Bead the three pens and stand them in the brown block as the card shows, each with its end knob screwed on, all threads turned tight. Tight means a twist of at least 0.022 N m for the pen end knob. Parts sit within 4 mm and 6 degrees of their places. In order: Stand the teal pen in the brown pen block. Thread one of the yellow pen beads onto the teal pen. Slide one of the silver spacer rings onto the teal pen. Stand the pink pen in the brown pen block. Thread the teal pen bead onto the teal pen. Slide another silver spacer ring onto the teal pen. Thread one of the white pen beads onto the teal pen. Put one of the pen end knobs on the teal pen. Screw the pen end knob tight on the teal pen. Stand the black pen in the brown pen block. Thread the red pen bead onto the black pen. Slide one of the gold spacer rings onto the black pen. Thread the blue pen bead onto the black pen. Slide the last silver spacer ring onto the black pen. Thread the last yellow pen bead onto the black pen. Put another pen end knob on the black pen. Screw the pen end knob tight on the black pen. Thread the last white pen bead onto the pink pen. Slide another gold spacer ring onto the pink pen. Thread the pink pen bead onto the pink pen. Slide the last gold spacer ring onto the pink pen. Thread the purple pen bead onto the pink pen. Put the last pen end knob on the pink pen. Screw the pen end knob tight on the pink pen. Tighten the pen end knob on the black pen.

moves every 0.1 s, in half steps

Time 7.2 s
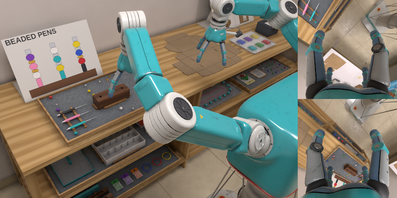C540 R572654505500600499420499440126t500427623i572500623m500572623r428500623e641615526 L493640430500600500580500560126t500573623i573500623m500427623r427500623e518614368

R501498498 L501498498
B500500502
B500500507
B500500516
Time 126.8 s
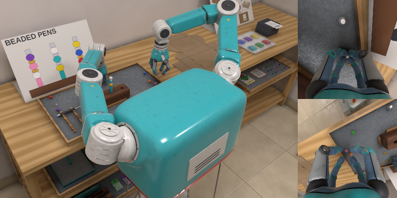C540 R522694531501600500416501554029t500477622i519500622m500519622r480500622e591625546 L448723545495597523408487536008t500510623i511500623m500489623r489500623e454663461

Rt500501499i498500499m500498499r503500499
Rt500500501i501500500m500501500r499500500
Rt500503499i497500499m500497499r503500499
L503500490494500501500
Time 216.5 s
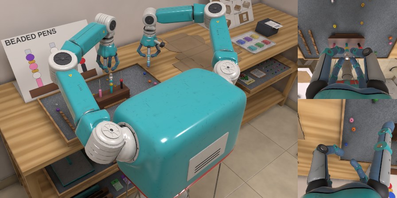C540 R509695563501600500400501500024t500481611i592500612m500519611r410500614e580630549 L464683516500600500513500599024t500519623i519500623m500481623r481500623e436640450

hold
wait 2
Lt500503501i504500501m500497501r496500502
Lt500516504i521500505m500485504r483500504
Lt500532505i546500503m500465505r448500500
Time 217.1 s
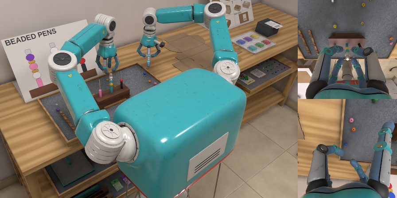C540 R509695563501600500400501500024t500481611i592500612m500519611r410500614e580630549 L464683516500600500513500599039t500527626i528500626m500474626r473500626e436640450

Lt500546500i561500493m500453500r431500488
Lt500538497i553500486m500458496r440500483
Lt500525494i534500485m500474494
Lt500511497i517500490r485500489
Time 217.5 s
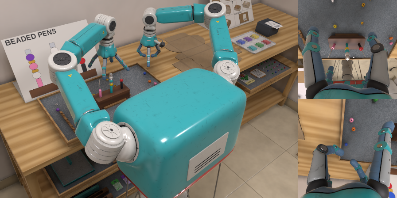C540 R509695563501600500400501500024t500481611i592500612m500519611r410500614e580630549 L464683516500600500513500599123t500568625i583500618m500432625r410500614e436640450

Li511500492r493500494
Li508500494
Li506500495
R496496495500496500500 L492492497500496500500t500491500m500508500
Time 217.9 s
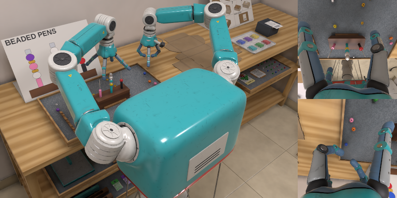C540 R509695562501600500400501499024t500481611i592500612m500519611r410500614e580630549 L464683516500600500513500599126t500573624i595500610m500428623r405500610e436640450

R487496490500488500500 L476484492500488500500t500488499m500512500
R475502484500480500500 L456480485500480500500t500489499i501500499m500512500r499500499
R462510477500472500500 L436482479500474500500t500491499m500511499
R455516473500466500500 L425494476499468502500t500493500m500511500
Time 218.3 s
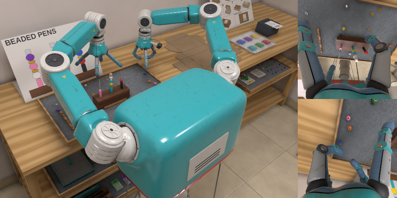C540 R503696559501600500402501482024t500481611i592500612m500519611r410500614e575631549 L452680513500600500496500600103t500559623i596500609m500443623r405500610e431638446

R455518473500466500500 L422508474499466502500t500494500m500512500
R458520473502466501500 L425522476500466500500t500495500m500512500
R458520473500466503500 L430532477500466500500t500494500m500512498
R458520473499464502500e458512493 L434542478500468500500t500493500m500512494
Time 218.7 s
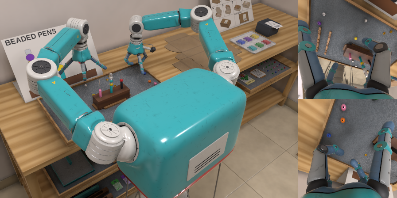C540 R493702553500600500410500457024t500481611i592500612m500519611r410500614e565635548 L436686508500600500470500595082t500552623i596500608m500456622r405500610e422641439

R459520474500464500500 L437548480500468500500t500492500m500512491
R458520473500466500500 L440552480500466500500t500492500m500513490
R458522473500466500500 L442556481499466502500t500492497m500512493
R459524474502466501500 L446560482499466502500t500491494m500511496
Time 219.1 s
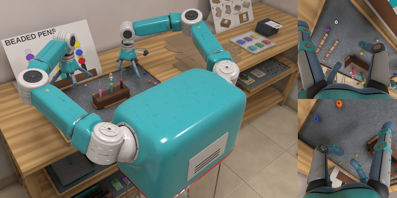C540 R483707547501600500424501434024t500481611i592500612m500519611r410500614e555638546 L422698504500600500447500585057t500542622i596500608m500471612r405500610e416647433

R458522476500466503500 L446560482500466500500t500490491m500510498
R459524474499466502500 L448560483502466501500t500488490m500506499
R459526474500466500500 L448560483502468501500t500489493m500505500
R461526475500466500500e457518480 L455554483500472500500t500491496m500503500
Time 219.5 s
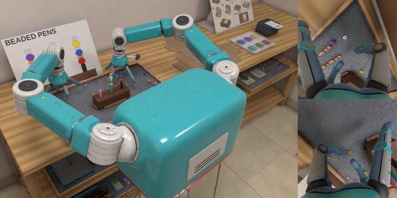C540 R474713542500600500444500417024t500481611i592500612m500519611r410500614e546644544 L411712501500600500427500569036t500528611i596500608m500479611r405500610e412654429

R462524477500468500500 L468540489500478500500t500494499
R470520480502472501500 L480524493500484500500t500495500
R482516487502480501500 L486512495500490500500t500496500m500501500
R490510493500488500500 L492506497m500502499
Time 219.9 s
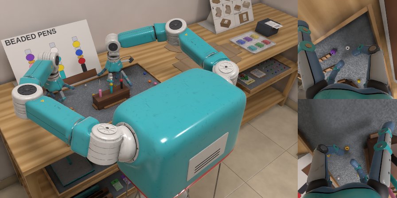C540 R468718539500600500459500409024t500481611i592500612m500519611r410500614e539648540 L406718500500600500421500561029t500523611i596500608m500481611r405500610e411658428

R495504496 Lt500497499i497500503m500503498r501500501
R500500497500498500500 Lt500500499i501500500m500501500r499500499
R501498498 Lt500499499i498500502m500503499r500500499
Lt500498501i501500499m500499501r498500498
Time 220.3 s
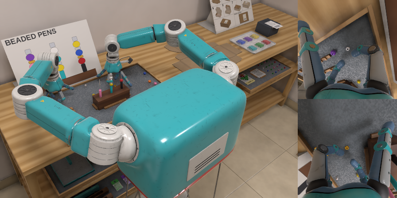C540 R467719539501600500462500407024t500481611i592500612m500519611r410500614e538648540 L406718500500600500420500561024t500521610i595500610m500483610r406500611e411658428

Lt500499500i499500500m500502499r499500499
Lt500498501i502500498m500498501r497500497
Li503500497
Li503500497
Li503500497
Li503500497
R503504500
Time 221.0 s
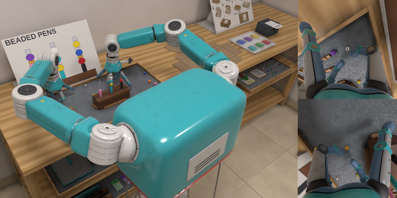C540 R467719539500600500462500408024t500481611i592500612m500519611r410500614e538649540 L406718500500600500421500561024t500518611i593500611m500482611r407500612e411658428

R506518502500500503500
R508528503
R506528502
R503522500
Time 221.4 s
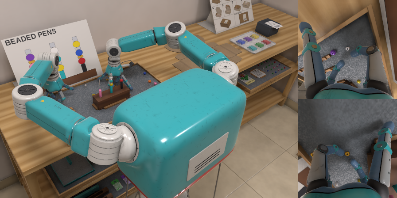C540 R468725539499600500462500408024t500481611i592500612m500519611r410500614e539652541 L406718500500600500421500561024t500518611i593500611m500482611r407500612e411658428

R503516500
R501508498
Rr495500496
R501500498i503500497r495500496
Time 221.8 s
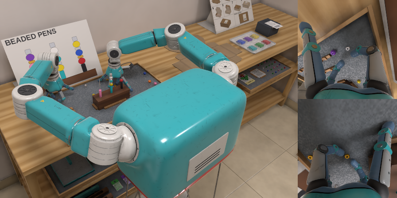C540 R468727539499600500462500408024t500481611i592500612m500519611r408500612e539653541 L406718500500600500421500561024t500518611i593500611m500482611r407500612e411658428

Rr495500496
Ri504500497r495500495
Rt500505500i504500496m500495500r497500498
hold
Rr499500499
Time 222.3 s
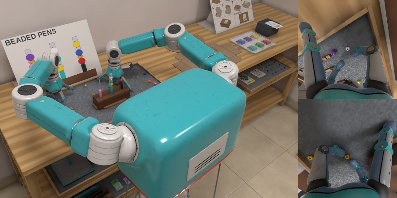C540 R468727539499600500462500408018t500485611i593500611m500516611r404500609e539653541 L406718500500600500421500561024t500518611i593500611m500482611r407500612e411658428

Rt500504500m500495500
Rt500504500m500495500
Rt500504500i503500497
Rt500504500m500495500
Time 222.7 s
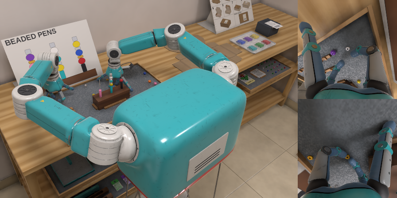C540 R468727539499600500462500408009t500489611i593500611m500511611r403500608e539653541 L406718500500600500421500561024t500518611i593500611m500482611r407500612e411658428

Rt500500499m500499499
Rt500502498i501500499m500496497r504500503
Ri499500501r505500504
R500490500t500503499i498500502m500495498r505500504
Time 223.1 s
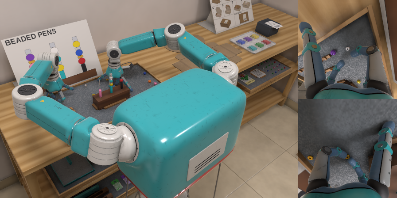C540 R469727539500600500462500408008t500489610i592500612m500510610r407500611e539653541 L406718500500600500421500561024t500518611i593500611m500482611r407500612e411658428

R500476500i497500502m500496498r505500504
R502450494500498500500r505500504
R505422486500496500500t500503498i498500501r505500504e510452500 Le500502500
R507404480500494500500i496500502r506500504e514442498
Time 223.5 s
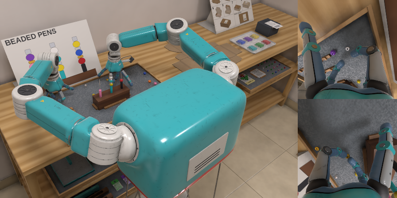C540 R469714538499600500464500407007t500490611i589500614m500510611r412500615e540647541 L406718500500600500421500561024t500518611i593500611m500482611r407500612e411658428

R511398476500492500500i495500503e515440496
R514398468500492500500i495500503
R516398462500492500500
R518406453500492500500
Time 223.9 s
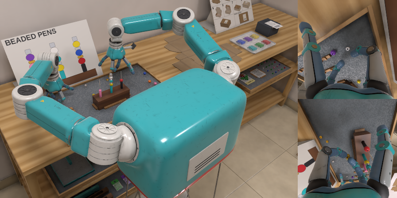C540 R472693530499600500470500405007t500490611i584500617m500510611r416500617e544635540 L406718500500600500421500561024t500518611i593500611m500482611r407500612e411658428

R521418443500492500500
R522442444498494499500e513460490
R519472454498496499500i499500501r501500501
R513496470
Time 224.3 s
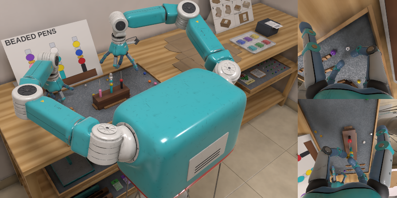C540 R476683520499600500474500404007t500490611i584500618m500510611r416500618e547626538 L406718500500600500421500561024t500518611i593500611m500482611r407500612e411659428

R506504485500498500500
R502504494
hold
hold
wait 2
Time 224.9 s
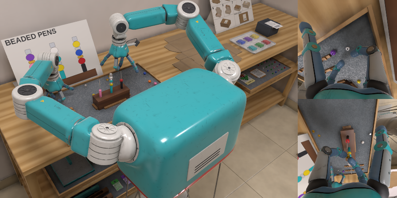C540 R476684519499600500474500403007t500490611i583500618m500510611r417500618e547627538 L406718500500600500421500561024t500518611i593500611m500482611r407500612e411658428

hold
R503500500
R504504501
R506506502
R506506502
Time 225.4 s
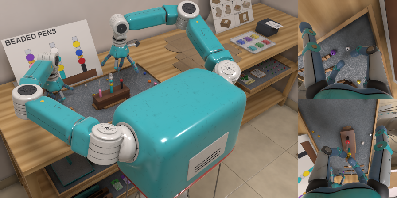C540 R477685519499600500474500403007t500490611i583500618m500510611r417500618e547627539 L406718500500600500421500561024t500518611i593500611m500482611r407500612e411658428

R506506502
R506506502
R506506502
R504506501
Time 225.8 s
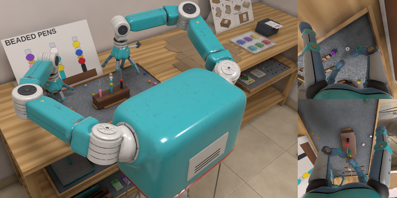C540 R478687520499600500474500403007t500490611i583500618m500510611r417500618e548628540 L406718500500600500421500561024t500518611i593500611m500482611r407500612e411658428

R503508500
R501508498
R501508498
R501506498
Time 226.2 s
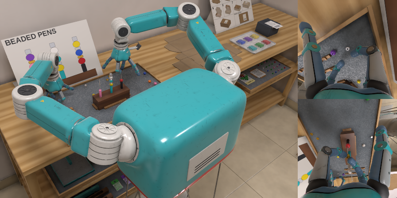C540 R478690520499600500474500403007t500490611i583500618m500510611r417500618e548629540 L406718500500600500421500561024t500518611i593500611m500482611r407500612e411658428

R501506498
R501508498
R501508498
R503508500
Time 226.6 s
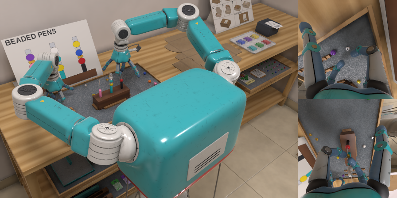C540 R478692520499600500474500403007t500490611i583500618m500510611r417500618e548630540 L406718500500600500421500561024t500518611i593500611m500482611r407500612e411658428

R503508500
R501508498
R501508498
R501508498
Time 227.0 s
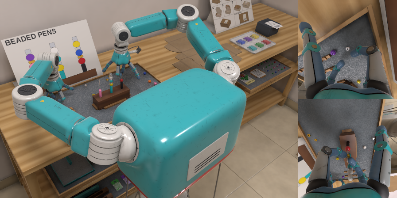C540 R478694520499600500474500403007t500490611i583500618m500510611r417500618e548632541 L406718500500600500421500561024t500518611i593500611m500482611r407500612e411658428

R504508498
R504508498
R503508500
R501508498
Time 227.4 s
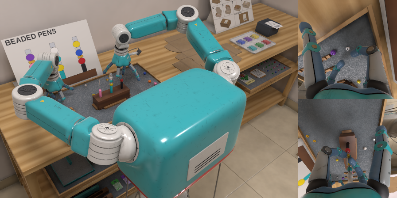C540 R479696520499600500474500403007t500490611i583500618m500510611r417500618e548633541 L406718500500600500421500561024t500518611i593500611m500482611r407500612e411658428

R501508498
R501508498
R501508498
R501506498
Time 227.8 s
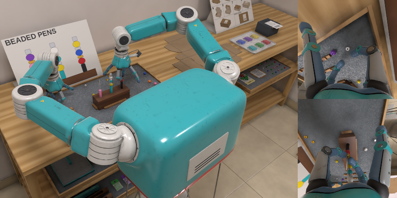C540 R479699520499600500474500403007t500490611i583500618m500510611r417500618e548634542 L406718500500600500421500561024t500518611i593500611m500482611r407500612e411658428

R501504498
Re501494498
hold
hold
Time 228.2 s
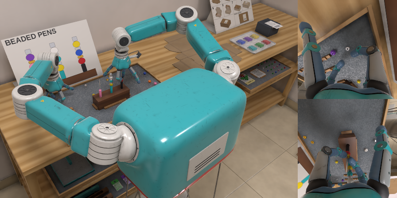C540 R479700520499600500474500403007t500490611i583500618m500510611r417500618e548634541 L406718500500600500421500561024t500518611i593500611m500482611r407500612e411658428

hold
Rt500502499m500498499
R501494498t500501500m500499500
Rt500498500m500502500
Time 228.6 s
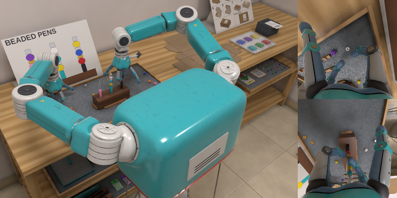C540 R479700520499600500474500403007t500490611i583500618m500510611r417500618e548634541 L406718500500600500421500561024t500518611i593500611m500482611r407500612e411658428

R501492498t500497500m500503500
R503490500t500495500m500505500
R503482500t500493500i506500496m500507500r494500496
R501456498i510500493m500506500r491500494
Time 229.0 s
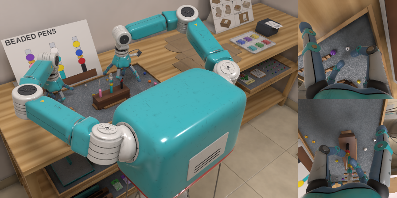C540 R479697520499600500474500403018t500484611i585500617m500515611r415500617e548633541 L406718500500600500421500561024t500518611i593500611m500482611r407500612e411658428

R502430501500498500500i511500492r491500493
R511430518500492500500i508500494r493500494
R524448541500484500500i505500496
R536482562500474500500i503500497r495500496e546500519
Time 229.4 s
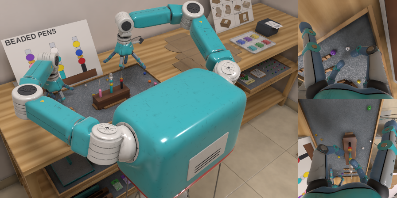C540 R482684526499600500483500401024t500481611i594500610m500518611r409500613e553628542 L406718500500600500421500561024t500518611i593500611m500482611r407500612e411658428

R543516575500468500500e552516527
R547538578500466500500e551526529
R545548577500466500500i501500499r497500497
R543554573501466498500
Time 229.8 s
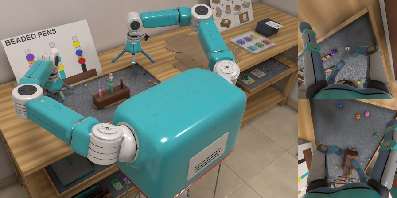C540 R492693544499600500509500400024t500481611i596500609m500519611r405500610e564633547 L406718500500600500421500561024t500518611i593500611m500482611r407500612e411658428

R541556571501466498500
R539560567500464500500r497500497
R539564565500464500500r497500497
R537566561500466500500
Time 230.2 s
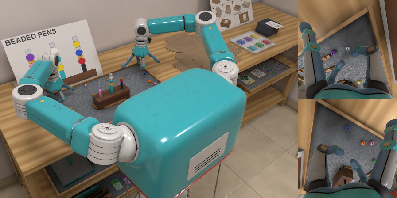C540 R500708559500600499535500406024t500481611i596500608m500519611r406500611e572642551 L406718500500600500421500561024t500518611i593500611m500482611r407500612e411658428

R533564555500470500500e521532508
R524548541502476501500
R515530524503484500500
R507516510500492500500
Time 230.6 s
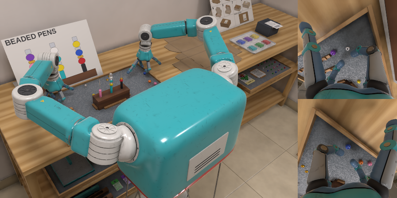C540 R505717566500600500549500413024t500481611i596500608m500519611r406500611e575648553 L406718500500600500421500561024t500518611i593500611m500482611r407500612e411658428

R503510502500496500500
hold
hold
hold
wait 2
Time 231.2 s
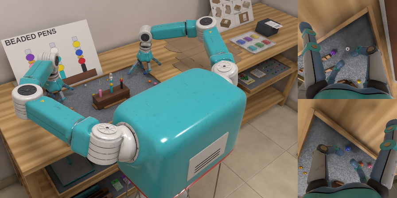C540 R505719567500600500550500413024t500481611i596500608m500519611r406500611e575649553 L406718500500600500421500561024t500518611i593500611m500482611r407500612e411658428

R503510502
R504522505
R505528504500498500500
R503526502
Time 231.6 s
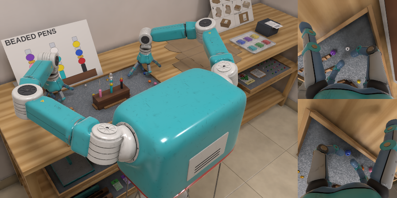C540 R505723568500600500551500414024t500481611i596500608m500519611r406500611e575651553 L406718500500600500421500561024t500518611i593500611m500482611r407500612e411658428

R503520502
R503512500
R501504498
hold
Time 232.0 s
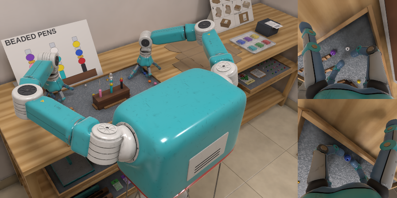C540 R506727568500600500551500414024t500481611i596500608m500518611r406500611e574653553 L406718500500600500421500561024t500518611i593500611m500482611r407500612e411658428

Rr498500498
hold
Rt500504500m500496500r497500497
Rt500505500m500495500
hold
Rt500504500m500495500
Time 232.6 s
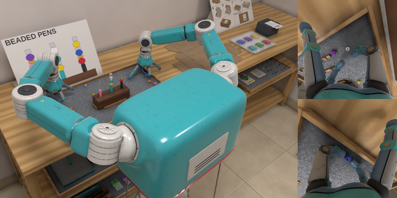C540 R506727568500600500551500414016t500486611i596500608m500515611r407500611e575653553 L406718500500600500421500561024t500518611i593500611m500482611r407500612e411658428

Rt500504500m500495500
Rt500504500m500495500
Rt500501499i499500501m500497498r498500498
Ri498500502m500497497r500500499
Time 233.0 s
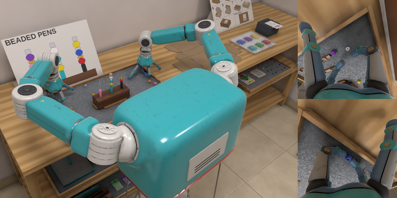C540 R506727568500600500551500414012t500488612i596500608m500513612r407500611e575653553 L406718500500600500421500561024t500518611i593500611m500482611r407500612e411658428

R501496498i497500503r501500501
R501484498i496500503r501500501
R499470494500502500500t500503499i495500504m500497499r501500501
R483460472500508500500t500503498i495500504
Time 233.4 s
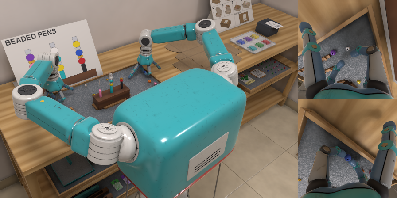C540 R506724568500600500550500414012t500487611i592500612m500512610r408500613e575652553 L406718500500600500421500561024t500518611i593500611m500482611r407500612e411659428

R470454447500514500500e479470494 Le500500500
R463442432500518500500i496500503
R462432431500522500500
R462426434500522500500
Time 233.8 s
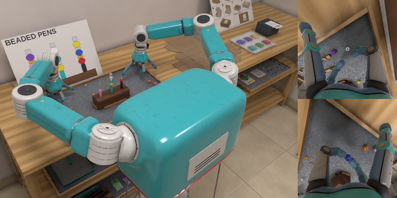C540 R498712555500600500538500408012t500488611i588500615m500513611r409500613e570645552 L406718500500600500421500561024t500518611i593500611m500482611r407500612e411658428

R465422436500522500500
R467422437500522500500
R466420439500522500500e466456479
R464424435500520500500e459454474
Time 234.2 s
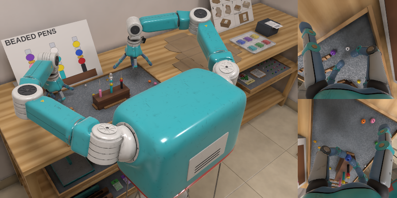C540 R490695541500600500522500403012t500488611i587500616m500513611r409500613e563636548 L406718500500600500421500561024t500518611i593500611m500482611r407500612e411658428

R462430431500522500500e456458472
R459446424500522500500
R456464422500520500500
R464486435500516500500
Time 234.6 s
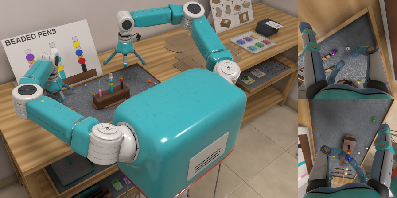C540 R481684525500600500506500400012t500488611i587500616m500513611r409500613e552629542 L406718500500600500421500561024t500518611i593500611m500482611r407500612e411658428

R475502454500512500500
R486506472
R494504485499502502500t500501499m500496497r501500501
R498502493499502502500
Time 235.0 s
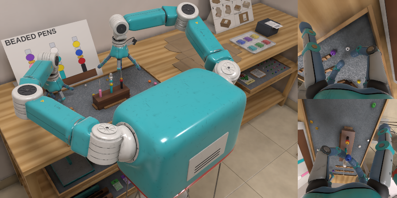C540 R477685518500600500501500400012t500488611i587500616m500513611r409500613e547629539 L406718500500600500421500561024t500518611i593500611m500482611r407500612e411658428

hold
hold
hold
hold
R503498500
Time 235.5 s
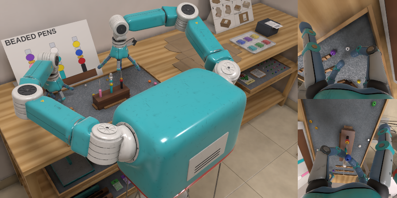C540 R477685518500600500500500400012t500487611i587500616m500512610r409500613e547629539 L406718500500600500421500561024t500518611i593500611m500482611r407500612e411658428

R505502504
R505504506
R505506506503500500500
R505506504
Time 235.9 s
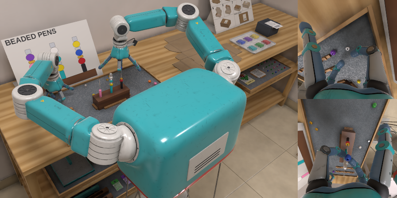C540 R477687519500600500500500400012t500487611i587500616m500512610r409500613e547630540 L406718500500600500421500561024t500518611i593500611m500482611r407500612e411658428

R503506502e504498501
R503506502
R502506501
R501508498
